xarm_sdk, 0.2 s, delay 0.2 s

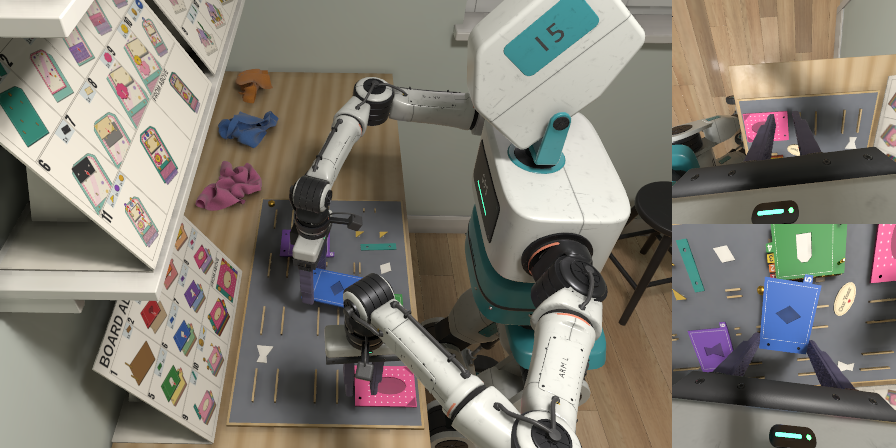R 476 26 875, 0 0 -100, 23 97 0, 87. L 377 305 923, 0 0 -100, 100 9 0, 33. Base. Camera 417 828 1863, 1 -70 -71, -100 -2 1
right.set_servo_cartesian([476.1, 25.9, 874.5, -179.9, 0.2, 166.6])
right.set_gripper_position(581)
left.set_servo_cartesian([376.9, 305.0, 922.7, 179.7, 0.2, 95.2])
left.set_gripper_position(216)
base.move(0.0, 0.0, 0.0)

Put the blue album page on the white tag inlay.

right.set_servo_cartesian([418.6, 78.8, 877.7, -180.3, 0.3, 217.2])
right.set_gripper_position(506)
left.set_servo_cartesian([376.6, 305.1, 922.4, 179.7, 0.2, 95.2])
